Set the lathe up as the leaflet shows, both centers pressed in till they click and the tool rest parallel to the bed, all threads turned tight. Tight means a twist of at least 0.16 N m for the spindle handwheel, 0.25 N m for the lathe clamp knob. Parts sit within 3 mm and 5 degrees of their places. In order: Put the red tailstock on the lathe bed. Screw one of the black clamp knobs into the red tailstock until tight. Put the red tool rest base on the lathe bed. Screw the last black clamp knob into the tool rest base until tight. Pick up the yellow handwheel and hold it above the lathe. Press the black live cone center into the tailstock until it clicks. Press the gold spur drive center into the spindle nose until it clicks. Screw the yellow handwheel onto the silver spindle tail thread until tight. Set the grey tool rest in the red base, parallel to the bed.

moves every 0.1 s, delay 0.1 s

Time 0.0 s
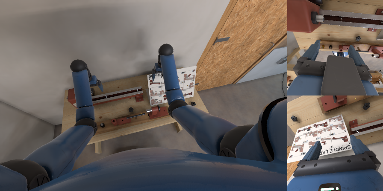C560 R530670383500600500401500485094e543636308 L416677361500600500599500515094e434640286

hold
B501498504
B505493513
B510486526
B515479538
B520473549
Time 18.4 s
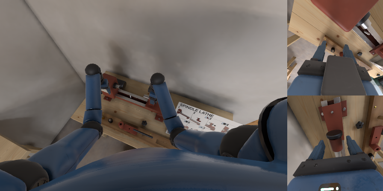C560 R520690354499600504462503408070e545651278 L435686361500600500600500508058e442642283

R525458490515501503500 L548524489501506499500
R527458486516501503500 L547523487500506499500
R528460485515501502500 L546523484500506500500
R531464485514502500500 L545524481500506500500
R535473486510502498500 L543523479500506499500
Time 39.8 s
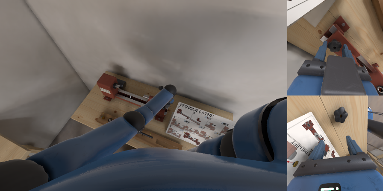C560 R615725267482598494443485419070e549654253 L537710346496600502405497469051e490624289

L500500500503446499500
L500500500503446499500
L500500500502447499500
L500499500502447499500
L500499500502446499500
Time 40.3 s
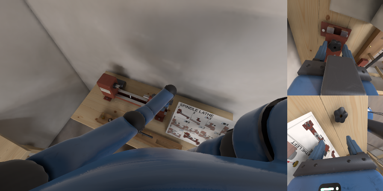C560 R615725267482598494443485419070e549654253 L537710346496600502477501403051e490624289

L500500500502446499500
L500500500503447500500
L500500500503447500500
L500499500502446499500
L500499500502446499500
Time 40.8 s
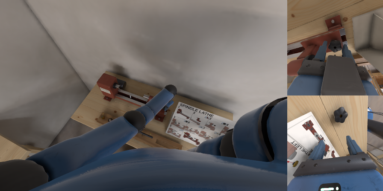C560 R615725267482598494443485419070e549654253 L537710347495600502571505429051e491624289

L500500500503447499500
L500500500502459499500
L499500499501480500500
L500499500500495500500
hold
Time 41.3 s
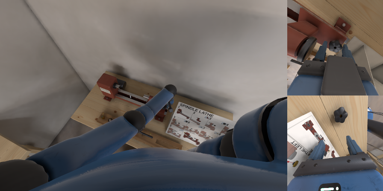C560 R615725267482598494443485419070e549654253 L537710347495600502600505500051e491624289

hold
L499500500500500500460
L499500500500500500460
L500500500500500500460
L500500500500500500460
L499500500500500500490
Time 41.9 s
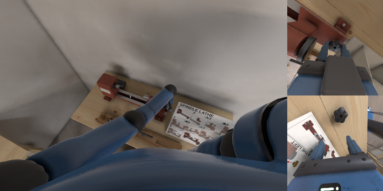C560 R615725267482598494443485419070e549654253 L537710347496600501600504501041e491623289

L499500500500500500490
L499500500500512500490
L499500500499534501500
L499500500498549501500
L499500500497553501500
